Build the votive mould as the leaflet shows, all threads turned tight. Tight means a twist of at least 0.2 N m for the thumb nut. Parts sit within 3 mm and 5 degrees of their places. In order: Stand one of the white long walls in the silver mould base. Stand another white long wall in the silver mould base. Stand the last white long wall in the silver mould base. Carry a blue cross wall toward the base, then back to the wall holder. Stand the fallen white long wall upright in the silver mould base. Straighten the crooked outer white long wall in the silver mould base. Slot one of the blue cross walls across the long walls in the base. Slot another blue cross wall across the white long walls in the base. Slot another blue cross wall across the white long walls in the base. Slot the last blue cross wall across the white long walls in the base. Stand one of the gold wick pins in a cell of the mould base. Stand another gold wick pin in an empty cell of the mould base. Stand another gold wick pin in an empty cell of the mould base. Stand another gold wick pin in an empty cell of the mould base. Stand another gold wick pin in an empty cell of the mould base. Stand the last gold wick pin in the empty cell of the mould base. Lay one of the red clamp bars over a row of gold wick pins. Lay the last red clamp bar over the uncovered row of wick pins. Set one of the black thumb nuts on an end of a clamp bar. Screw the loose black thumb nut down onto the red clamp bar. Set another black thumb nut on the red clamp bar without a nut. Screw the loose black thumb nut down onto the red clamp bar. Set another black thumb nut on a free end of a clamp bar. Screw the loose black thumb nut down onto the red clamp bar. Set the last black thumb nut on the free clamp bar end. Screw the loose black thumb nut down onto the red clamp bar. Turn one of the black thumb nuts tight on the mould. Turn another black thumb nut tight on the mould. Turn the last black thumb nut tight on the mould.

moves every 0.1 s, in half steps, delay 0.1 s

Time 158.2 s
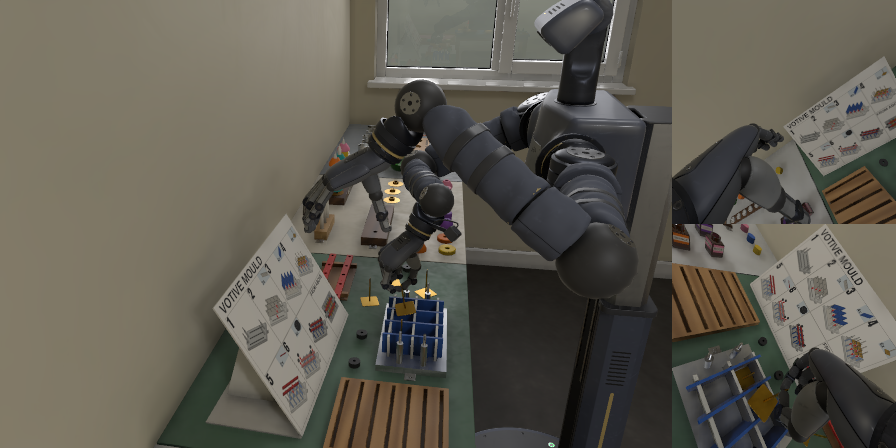C524 R534668536510599509407512466000t517537606i519552608m507544564r490542557l478541552e553624621 L504594465500600500598500482096t515512623i521394624m504394625r487393622l472396602e580584413

R499502501501506501500
R501504501503512503500
R503506500504516502500
R500506500505520503500
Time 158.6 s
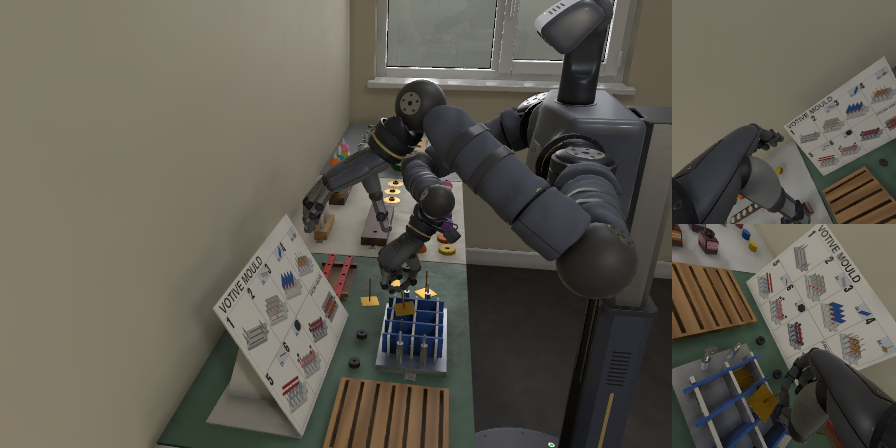C524 R534668536509599510405511472000t517537606i519552608m507544564r490542557l478541552e553625619 L504594465500600500598500482096t515512623i521394624m504394625r487393622l472396602e580584413

R500506500505520503500
R501504501504516502500
R501504501503512500500
R500504500
